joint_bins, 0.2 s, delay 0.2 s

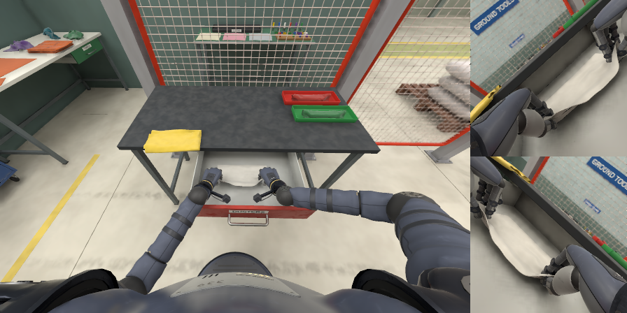R joints 46 42 -97 98 -20 -46 98, 520 -130 742, 33 8 -94, 91 25 34, 0, tips 16 38 125, 21 50 126, 2 46 125, -12 47 122, -28 49 110. L joints -1 10 -26 97 -8 -36 20, 519 79 741, 33 -9 -94, -91 24 -35, 0, tips 15 -36 126, 21 -52 126, 4 -52 126, -13 -47 122, -28 -49 109. Torso joints 726. Base. Head 0 52. Camera 126 0 1431, 62 0 -79, 0 -100 0

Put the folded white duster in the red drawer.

129 128 128 129 130 128 127 0 127 121 133 129 134 131 127 133 130 128 131 129 126 132 129 129 129 126 129 127 125 130 0 127 135 133 128 121 131 128 123 130 127 122 129 126 125 129 128 128 128 128 128 128
